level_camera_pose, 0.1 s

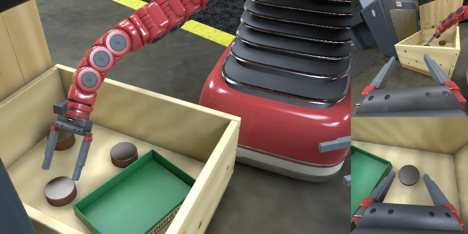R -288 637 569, -27 73 -63, -92 0 40, 80. L 294 466 430, -98 12 -13, -12 9 99, 80. Camera 791, -1 64 77, 100 1 0
R428659392473573437408500540080 L573616357402512487488509599080

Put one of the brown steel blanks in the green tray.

R428663392473573437408500540080 L573620357402512487488509599080
